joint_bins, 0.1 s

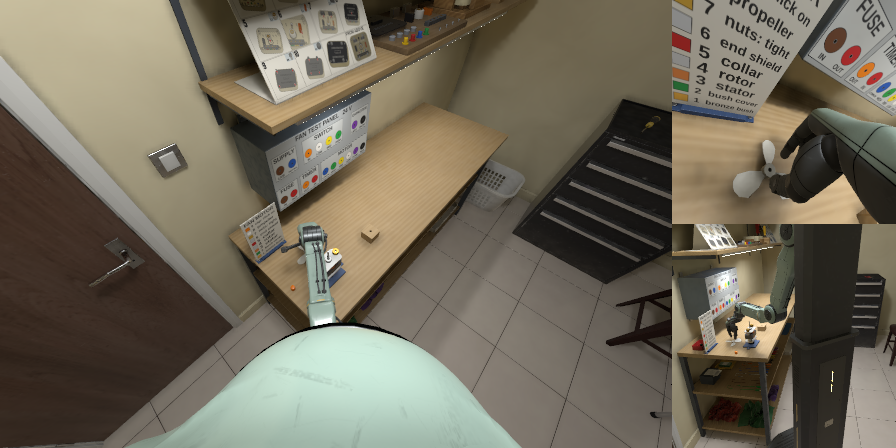R joints -14 18 71 2 -53 -4, 679 177 53, 0 0 -100, 95 30 0, 17, tips 19 31 149, 20 82 150, 8 52 89, -13 48 80. Torso joints 783. Base. Head 5 52. Camera 105 7 956, 61 5 -79, 9 -100 0

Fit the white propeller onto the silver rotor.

128 129 122 128 133 128 37 128 128 128 128 128 128 128 128 128 128 128 128 128 128 128 128 128 128
